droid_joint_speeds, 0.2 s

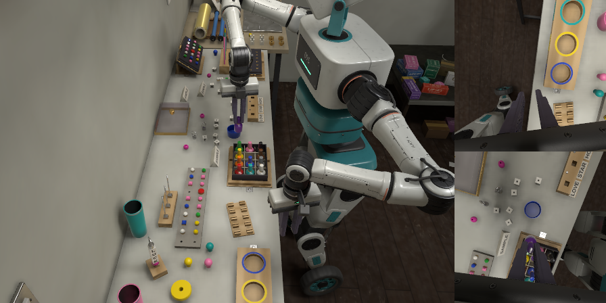R joints 109 25 -110 119 -80 72 1, 350 -73 149, 0 0 -100, -100 4 0, 14. L joints 116 98 -120 127 -95 89 -57, 299 419 123, 0 0 -100, 100 5 0, 25. Torso joints 385. Base. Camera 578 1018 1029, -12 -72 -69, -99 17 0

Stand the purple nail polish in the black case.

[-0.10, -0.72, 0.19, -0.27, 0.05, 0.02, 0.28, 1.00, 0.00, 0.00, 0.00, 0.00, 0.00, 0.00, 0.00, 0.80, 0.000, 0.000, 0.000, 0.00]
